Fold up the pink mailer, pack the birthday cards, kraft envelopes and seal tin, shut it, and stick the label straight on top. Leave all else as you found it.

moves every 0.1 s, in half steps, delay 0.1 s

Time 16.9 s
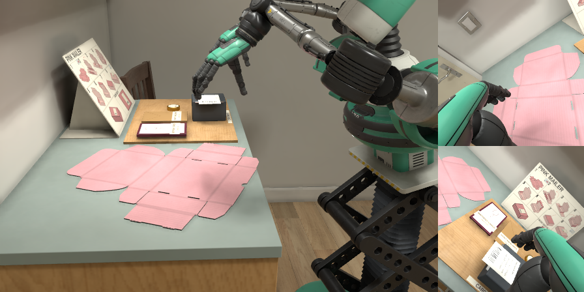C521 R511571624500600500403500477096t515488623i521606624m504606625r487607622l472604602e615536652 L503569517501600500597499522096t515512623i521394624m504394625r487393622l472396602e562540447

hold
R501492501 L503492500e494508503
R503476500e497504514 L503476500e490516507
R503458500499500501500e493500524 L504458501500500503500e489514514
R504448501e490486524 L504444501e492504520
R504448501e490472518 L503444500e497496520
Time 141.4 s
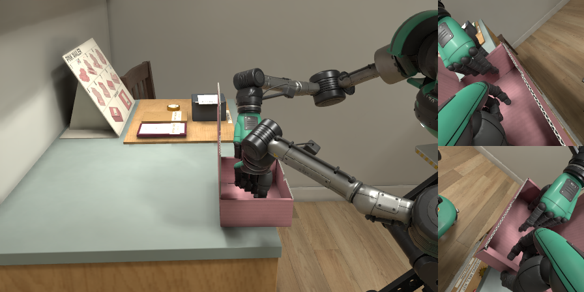C521 R525614508499599515501515401008t516533623i516568625m506543571r490540563l479539557e583580577 L525621473499600501502501400051t515499624i515410625m506456573r491459564l479461558e587588399

R496500504496500499500t500502500
Rt500503499i501492498
hold
hold
R494502500507502499500t500501500i500496499
R494502497517502500500t500500501i499500500
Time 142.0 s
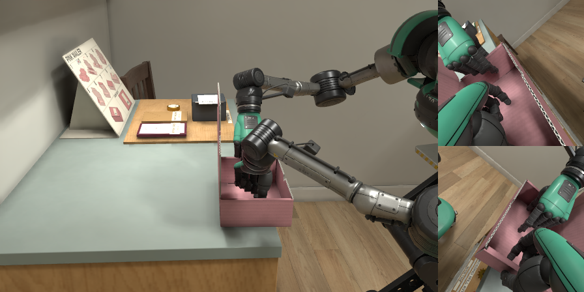C521 R525614508500599513502513401007t516534623i516567625m506543571r490540563l479539557e583581578 L525621473499600501502501400051t515499624i515410625m506456573r491459564l479461558e587588399

R494502494521500501500t500499500i500501500
R494504492523498500500
R494506492521500499500t500499499i500501500
R496508493521500499500t500498500i500502500
R496510493523500500500t500490500i500508500m500500501r500500501l500500501
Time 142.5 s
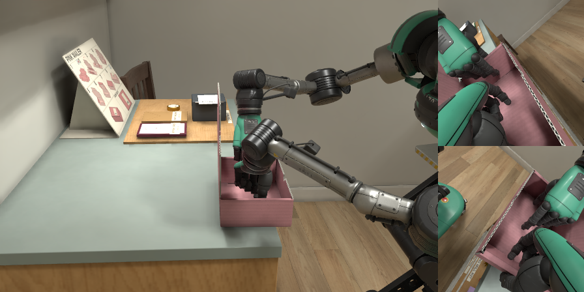C521 R524614507500595531501531405011t516530623i515570625m506543571r490540563l479539557e579578573 L525621473499600501502501400051t515499624i515410625m506456573r491459564l479461558e587588399

R496512493521500501500t499487501i499509500m500500502r500500502
R496510499514500500500t499488501i499507500m500500502r500500502l500500502
R497506500t500496501m500500502
Ri500501500r500500501
Rt500505500i500501500r500500501
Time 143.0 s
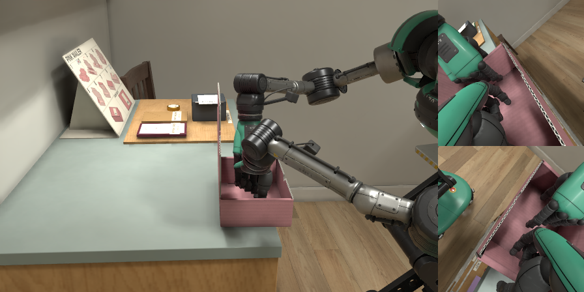C521 R524615507499590543501543410029t515517625i515580625m506543574r490540565l479539559e576577569 L525621473499600501502501400051t515499624i515410625m506456573r491459564l479461558e587588399

Rt500507500i501500500
hold
Rt500505500
Rt500500499i500499500
Rt500506498i500492499m500500499r500500499
Rt500507498i500491499m500500498r500500498l500500498
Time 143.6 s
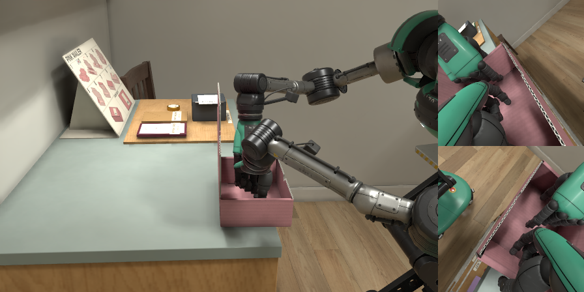C521 R524615507499591542501542409022t515524625i515580625m506543574r490540566l479539559e576577569 L525621473499600501502501400051t515499624i515410625m506456573r491459564l479461558e587588399

Rt500505499
Rt500506499i501494500m500500498r500500498
Rt500507499i501493500m500500498r500501498l500500499
Rt501509498i501492499
Rt501510498i501491499m500500498l501501499
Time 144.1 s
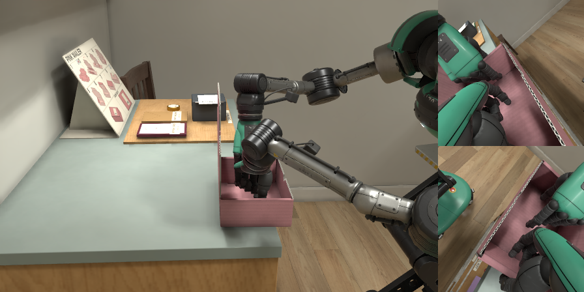C521 R524615507499591542501542409015t515528623i515574625m506543571r490540563l478539557e576577569 L525621473499600501502501400051t515499624i515410625m506456573r491459564l479461558e587588399

Rt501511498i501491498r500500499
Rt501512497i501490498l500500499
R496502501506500500500t501513497i501488498r500500499l500500499
R496500504510500499500t501514496i501487497m500500499r500500499
R496500504513500499500t501514496i502486497r500500499l500500499
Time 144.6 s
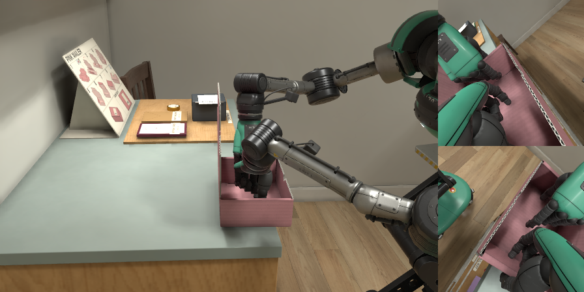C521 R524615507499590543501543410012t516531623i515572625m506543569r490541562l479540556e576577569 L525621473499600501502501400051t515499624i515410625m506456573r491459564l479461558e587588399

R496500507514500500500t501514496i502483496
R496500507514500500500t501514496i502482496m500501499r500501499
R496498507514500500500t501514495i502480495
R496496507514500500500
R496496507514500500500t501513496i503478494m500500499r500500499l501501499
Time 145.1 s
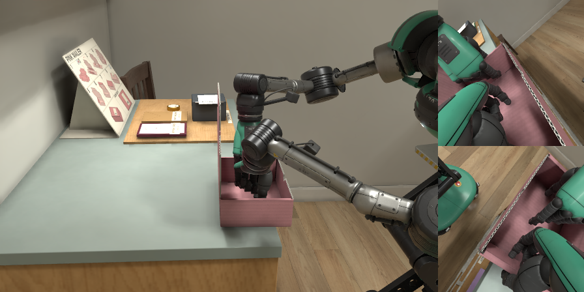C521 R524615509499586550501550414006t516536622i515571625m506544568r490542560l478540555e574576567 L525621473499600501502501400051t515499624i515410625m506456573r491459564l479461558e587588399

Rt501512496i503479493
R497498500t501513496i503481494m500500499
Rt501514495i503479493r499500499l500500499
Rt501515494i503478492m500500499
Rt501516494i503476492
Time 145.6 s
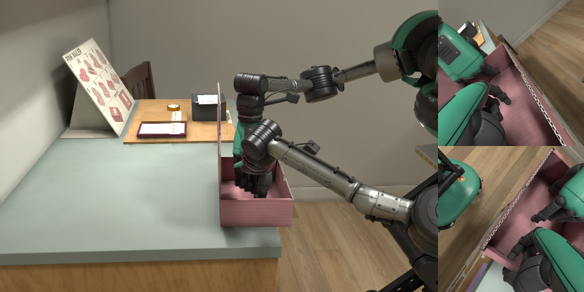C521 R524614510499584555501555416000t516541621i516566624m506544566r490542559l479541554e573575566 L525621473499600501502501400051t516499624i515410625m506456573r491459564l479461558e587588399

Rt502517493i504475491m500500499r500501499
R497498500500500500500
R496498501492500500500t502519492i504473489m500500499l500501499
R497498503482500499500i503472488r500500499
R497498503476500499500t502521491i505470487
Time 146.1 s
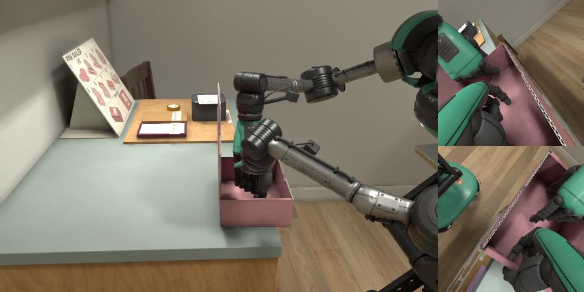C521 R524614510499586552501552414000t516542621i516566624m506544565r490542558l478541553e574575568 L525621473499600501502501400051t516499624i515410625m506456573r491459564l479461558e587588399

R497498503475500500500t503521490i505470487
R499498501475500500500t503523489i505469486m500501499r500501499
R497498500475500500500t503526487i506469485l500500499
R499500499473500499500t504527486i506469485
R499500499473500499500t504529485m500500499r500500499
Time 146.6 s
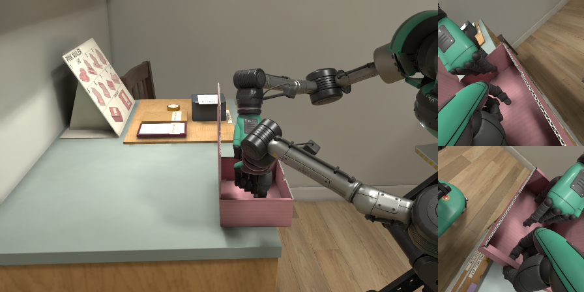C521 R524614510499596529501529404000t516542622i516561623m506545564r490543557l478542552e579578574 L525621473499600501502501400051t516499624i515410625m506456573r491459564l479461558e587588399

R499498499473500499500
R499498499472500500500
R499496499470500499500t504531484
R497496500473500499500
hold
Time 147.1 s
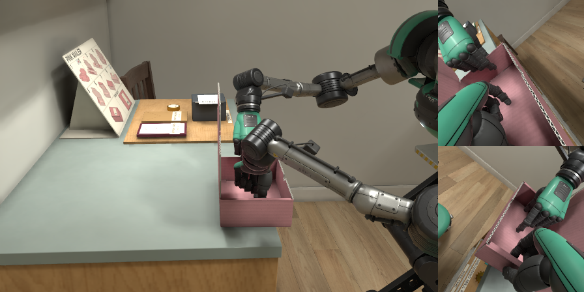C521 R524613510499600505501505400000t515541623i516559623m506545562r490543556l478542551e585582579 L525621473499600501502501400051t516499624i515410625m506456573r491459564l479461558e587588399

hold
R499506496
R499512496t504524488i504479490l501500499
R499520496t502517493i502486494
R497526497t502512496i502491497
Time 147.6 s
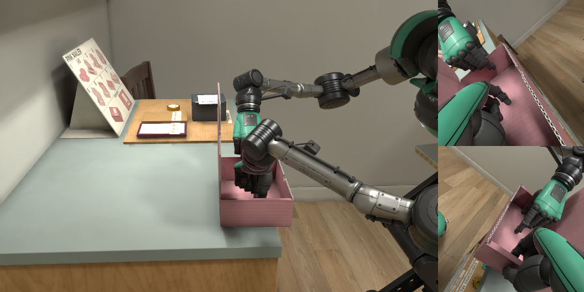C521 R524614509499600500501500400000t516540623i516558623m506545562r490543556l478542551e587583580 L525621473499600501502501400051t515499624i515410625m506456573r491459564l479461558e587588399

R499530499t502509497i501494498
R499534499t501508497i500497499
R500538500i500499500
R499540501t500508497i500501500
R499540501t500508498
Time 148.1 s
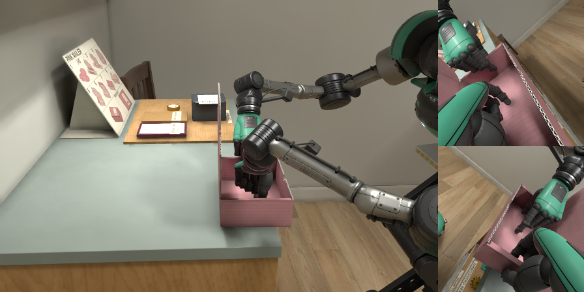C521 R524615509498600500501500400000t516537624i516558623m506546560r490543556l478541550e588584580 L525621473499600501503501400051t515499624i515410625m506456573r491459564l479461558e587588399

Rt500507498i500502500l500500501
Ri500502501m500499504
Rm500499505r500500501
Rt500507498m500499506l501500501
hold
Ri499501500r500499501
Rm500500507l500499501
Ri500501500
hold
Rm500499507r500500501
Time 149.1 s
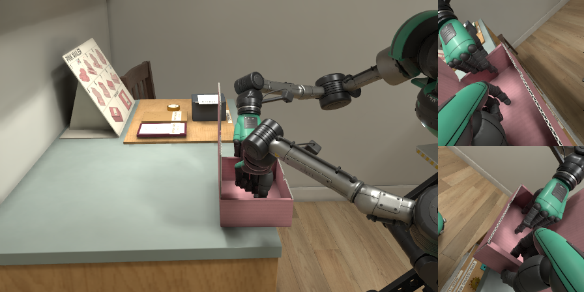C521 R524615509497600499501499400003t515535624i516562624m507545559r490542558l478540553e588584580 L525621473498600501503501400051t514499624i515410625m506456573r491459564l479461558e587588399

Rm500499505
R499528504t500504499i500501500r500500502l501500501 L499522499
R499518504t500497500i500504501m500499510l500500503 L499512499500502497500t501495501i501504500r499501501
R499506504t500492500i499506501m499499513r500497504l500499503 L499498499t501483501i501515500m500500499r499500500l500500499
R500496503t500491500i499505501m499499514r500497504l501498504 L500480500t502469498i503530498m500500497r500500497l500499498
R501492501m499500512 L499456501t503457491i504540491l501500497
R500488500500500497500m500501509r500500502l501499502 L500438500t503461487i504536487m500500497r500500497l501499498
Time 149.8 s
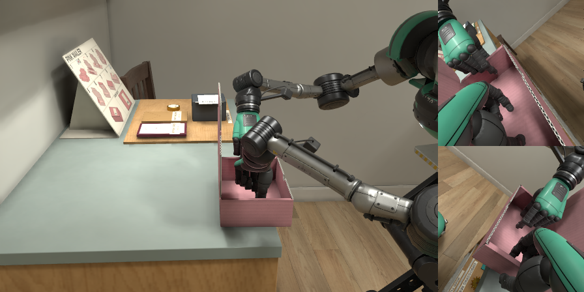C521 R524614509499600500501500400011t515529624i515567625m506543568r490539563l479539556e587583580 L525620473500600501502501400026t515482624i516426625m506456572r490459564l479461557e587588399

R500490500m500501506 L501426496t499511503i498491503m500500503r500500502l500500502
Rm500501502r500501501l500500501 L503420489t498516506i496484506m500500504r500500505l500501504
R501500499m500500499r500501501l500501501 L501438467i497485505m500500504l500501503
L503466441499500499500i498496501r500500502
Rm500500498 L504490422t500501500i499499500
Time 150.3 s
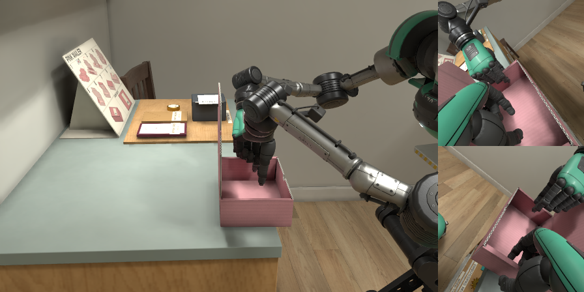C521 R524611509500600500501500400015t515526624i515568625m506543576r490540565l479539559e587583580 L525602468499600501502501400015t515474625i516433625m506456574r490460566l479461559e584582397

Rr500500501 L504498425e524488456
L503502455
hold
hold
hold
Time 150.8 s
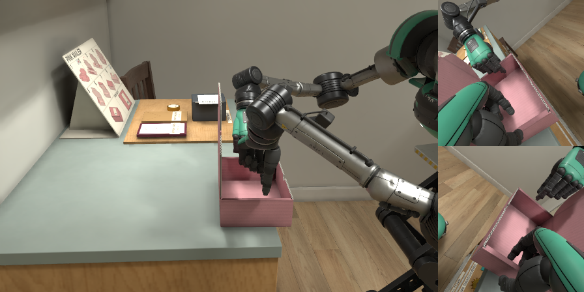C521 R524611509500600500501500400015t515526624i515568625m506543574r490540566l479539559e587583580 L526601456500600501502501400015t515474624i515432625m506456574r490460566l479461559e588580389

R500500500 L500500494
L501500490
hold
L501502499
hold
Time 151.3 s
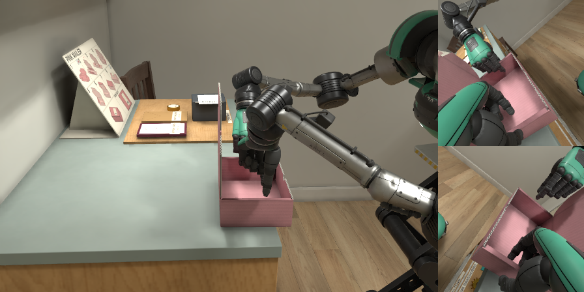C521 R524611509500600500501500400015t515526624i515568625m506543574r490540566l479539559e587583580 L526601455500600501502501400015t515474624i515432625m506456574r490460566l479461559e589580389

hold
hold
hold
R501500501
R504498501 L500500500
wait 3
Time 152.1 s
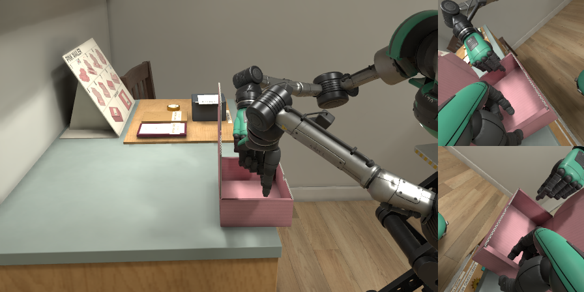C521 R525611509500600500501500400015t515526624i515568625m506543574r490540566l479539559e587582580 L526601455500600500502500400015t515474624i515432625m506456574r490460566l479461559e589580389

L500520500
R499500499 L500540500
L500548500
L500540500
L500534500
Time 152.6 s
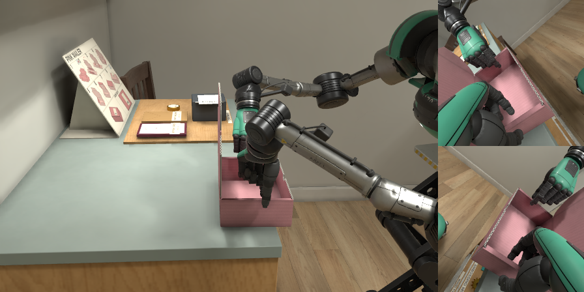C521 R524611509500600500501500400015t515526624i515568625m506543574r490540566l479539559e587582580 L526609455500600500502500400015t515474624i515432625m506456574r490460566l479461559e590582389

L501528501
L501516501
L500504500
hold
Rt500505500i500496500 Lt500495500i500504500
hold
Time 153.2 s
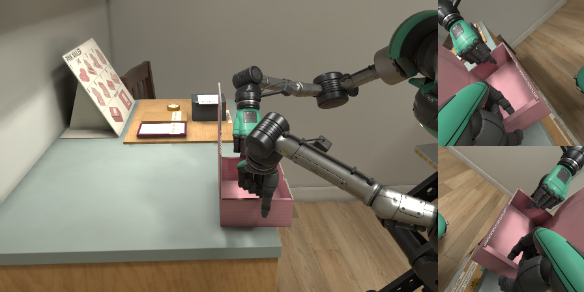C521 R524611509500600500501500400015t515526624i515568625m506543574r490540566l479539559e587582580 L526613455500600501502501400015t515474624i515433625m506456574r490460566l479461559e592584389

Ri500495500 Lt500495500i500504500
Rt500504500i500495500 Lt500496500i500504500
Ri500495500 Lt500496500i500504500
Rt500504500i501495500 Lt500496500i500505500
Rt500504500i501495500 Lt500496500i501505500
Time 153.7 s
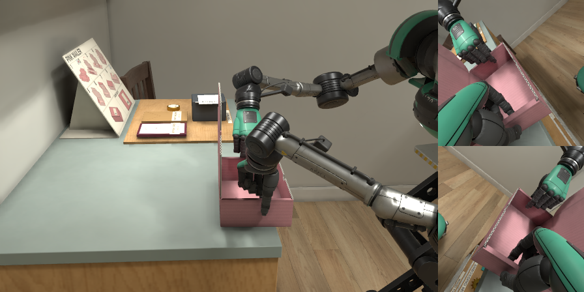C521 R524611509500600500501500400004t515533624i516560626m506543574r490540566l479539559e587582580 L526613455500600501502501400004t515466624i515439625m506456574r490460566l479461559e592584389

Rt499504500 Lt500499500i500502500
Rt500501500i500499500 Lt500495498i500504498m500500499r500500499
Rt500505498i500495498m500500499r500500499 Lt501491497i501508497m500500497r500500497l500499498
Rt501509497i501491497m500500497r500500497l500500498 Lt501489496i502510496l501500497
Rt501511496i502489496 Lm500500497r500500497l501499497
Rm500500497r500500497l501500497 Lm500500497r500500497l501499498
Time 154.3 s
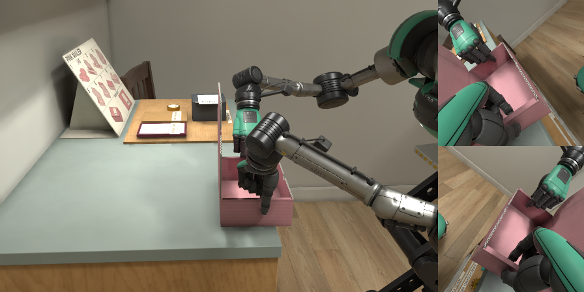C521 R524611509500600500501500400000t515535624i516557625m506543574r490540566l479539559e587582580 L526613455500600500502500400000t515464624i516443625m506456572r490460564l479461558e592584389

Rt501511497m500500497r500500497 Lm500500497r500500497l500500498
Rm500500497r500500497l501501498 Li501508497m500500497r500500497l500500498
Rm500500497r500500497l500500498 Lm500500497r500500497l500500498
hold
R494496511500498500500m500500497r500500497l500500498 L496496513m500500497r500499498l500499498
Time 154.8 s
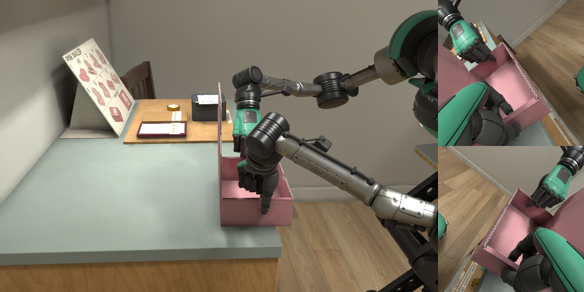C521 R524611509500600500501500400000t515536624i516556625m506544569r491540561l479540555e587583580 L526613455500600500502500400000t515463624i516444625m506456568r490460560l479460554e592584389

R482490533 L487490533500498500500
R469488554500496500500m500500497r499501498l500501498 L477488554500496500500m500500497r499499498
R460492568500494500500 L470492569500494500500
R458496574500494500500 L466496574499494501500m500499498r499499499l500499499
R458498574500494500500m500501498r500501499l500501499 L467498575499494501500
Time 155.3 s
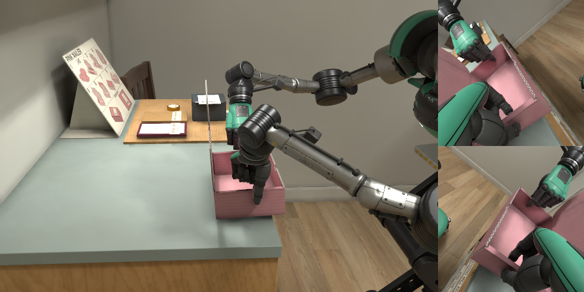C521 R519610518500600500504500400000t515536624i516556625m506544564r490540557l479540552e586580581 L522612465500600501504501400000t515463624i516443625m507456563r490459557l478459552e586584396

R458498574500494500500 L467498575500494500500
R458498574500494500500 L467498575500494500500
R456500575500494500500r500502499 L467498575501494501500
R456500575501494501500 L466500576501494501500
R460502568501496501500 L470504569
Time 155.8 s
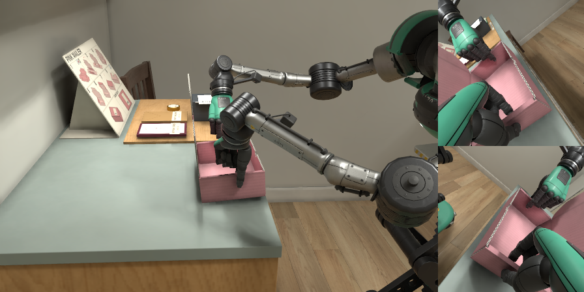C521 R508610537501600499509499400000t515536624i516556625m506545562r490542556l478541551e581575580 L513611484501600500509500400000t515463624i516443625m507455562r490458556l478458551e577581412

R469510557501496501500 L476510555500496503500
R480512537 L484512535
L493506516
hold
R500500500
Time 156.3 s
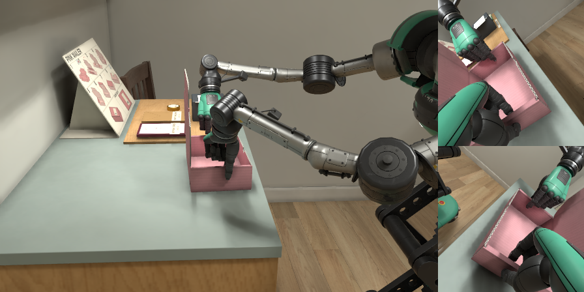C521 R500612550500600500512500401000t516536624i516556625m506545562r490543556l478541551e576569576 L507613496500600500512500401000t515463624i516443625m507455562r490458556l478458551e573578423

R500500500
hold
Rt501505498i501495498 Lt501495499i501504499
Rt500501500i500500501 Lt500499500i500500501
Rt500499500i500501500 Lt500501500i500499500
Rt500498500i500501500 Lt500502500i500499500
Rt500498500i500502499 Li500498499
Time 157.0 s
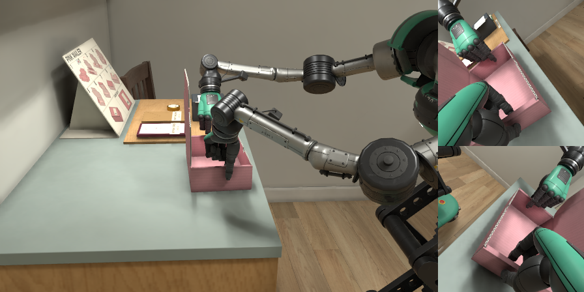C521 R500612550500600500512500401001t515535624i516558626m506545562r490543556l478541551e576569576 L508613496500600500512500401001t515464624i516442625m507455562r490458556l478458551e573578423

Rt500497500i499502500 Lt500503500i499498500
Rt500492500i499509500m500499504r500500503l500500502 Lt500508500i499491500m500501504r500500503l501502502
Rt500492500i499509500r500499504l500499503 Lt500508500r500501504l501502503
Rm500499507r500498507l501498506 Lt500506500m500501507r501503504l501502506
Rm500500505 Lm500500504r500501505
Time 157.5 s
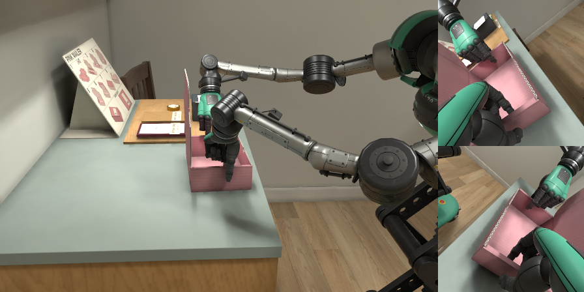C521 R500612550500600500512500401014t515526624i515567625m506544566r490542559l478541554e576569576 L508613496500600500512500401014t515473624i515433625m507456566r490459560l479460554e573578423

Ri500501500m500500503r499501503l500500503 Lt500502500i500499500r500500504
Rm500500502r500500502l500500502 Lm500500502r500499503l500500502
R500478500m500500502r500500502l500500502 L500478500r500500502l500500502
R500442500m500500502r500499502 L500442500m500500502r500500502
R514416503m500500502 L516416499m499500502
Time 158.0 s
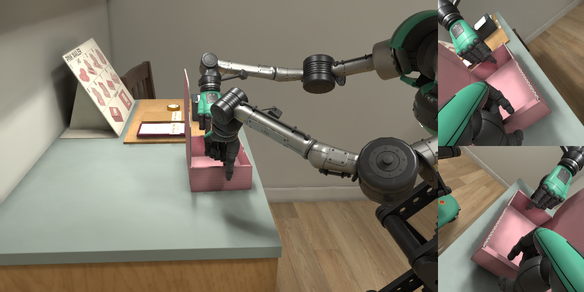C521 R500611550500600500512500401016t515525624i515569625m507543571r490541565l478539559e576569576 L508612496500600500512500401017t515475624i515431625m507456571r490460565l479461559e573578423

R540412509m500500502e524486544 L542412497m499500502e494482472
R558428510499502499500m500500502 L562428477499492499500m500500502
R562448503499508499500 L566448445499480499500m500500502
R550470493499512499500 L558472411501470499500
R533484482501516499500 L542486387501464499500
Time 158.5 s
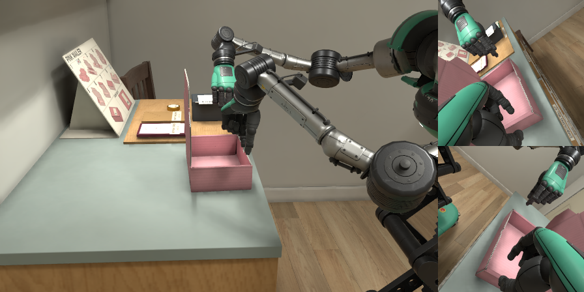C521 R511591551499600500508500400016t515525624i515569625m507543574r490540566l478539559e582567586 L519593489499600500521500402017t515475624i515431625m506456574r490460566l479461559e574576413

R520490477501516499500 L531492378500460497500
R516492476499516499500 L527492377500458497500
R516492479499518499500 L527494377500458497500
R518492479500518500500 L527494377499460499500
R520492477500518500500 L527492377499460499500
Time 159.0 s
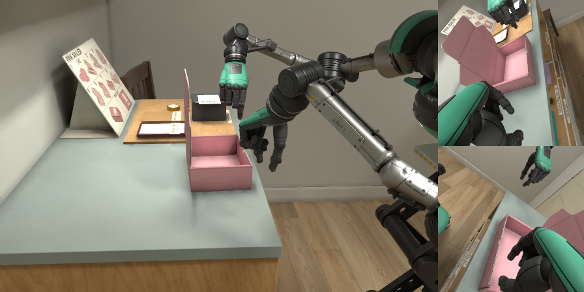C521 R517589545500600500494500400016t515525624i515569625m507543574r490540566l478539559e589569591 L527591459500600500554501416017t515475624i515431625m506456574r490460566l479461559e590580387

R518492476500516500500 L527492377500460500500
R517492477500516500500 L527492377500458500500
R516492479500516500500 L528494378499458499500
R517492477500518500500 L527492383500460497500
R517492477500516500500 L524492385499462499500
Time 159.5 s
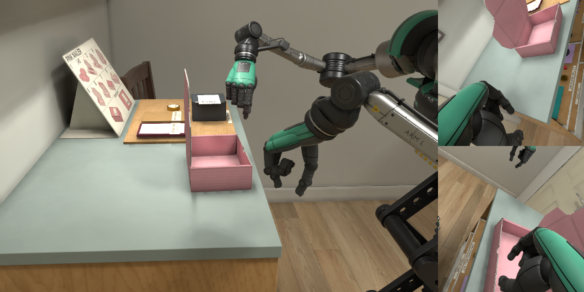C521 R521587540500600500479500402016t515525624i515569625m507543574r490540566l478539559e593570594 L534589427500600500580501440017t515475624i515431625m506456574r490460566l479461559e613574367

R516492482500514500500 L524494394499466499500
R513494484500512500500 L520494415499472499500e571430472
R510496487500510500500 L514494432500478500500e548498494
R508496489500510500500 L513496436500478500500e534548509
R506496492 L511498449499482499500
